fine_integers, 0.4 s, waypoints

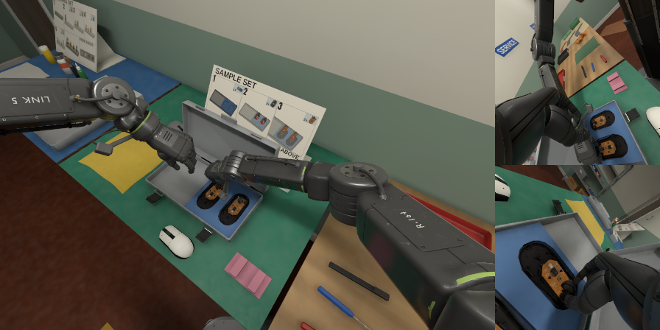R 556 100 31, 15 -9 -98, 50 86 0, 13, tips 13 20 104, 13 52 104, 6 37 53, -8 36 47, -18 35 43. L 451 151 253, 11 -4 -99, 30 96 0, 12, tips 13 -22 105, 13 -57 105, 5 -36 62, -8 -33 56, -18 -33 50. Base. Head 0 52. Camera 130 2 682, 61 0 -79, 0 -100 0
55603,10000,3115,7767,28690,-681,1268,1290,1966,10361,1323,5242,10419,551,3747,5335,-821,3573,4748,-1845,3493,4302,45131,15142,25312,4525,29952,-281,1177,1281,-2213,10460,1281,-5667,10541,519,-3634,6208,-819,-3345,5557,-1799,-3270,4984,0,0,0,0,9091

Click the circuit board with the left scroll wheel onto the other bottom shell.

55506,9973,4140,7768,28687,-678,2317,1289,1450,10460,1226,6456,10483,551,3638,6180,-822,3419,5310,-1740,3297,4870,45133,15148,25302,4526,29951,-273,1204,1287,-2219,10470,1264,-5641,10531,511,-3563,6174,-822,-3354,5498,-1783,-3271,4987,8,5,-3,-19,9087
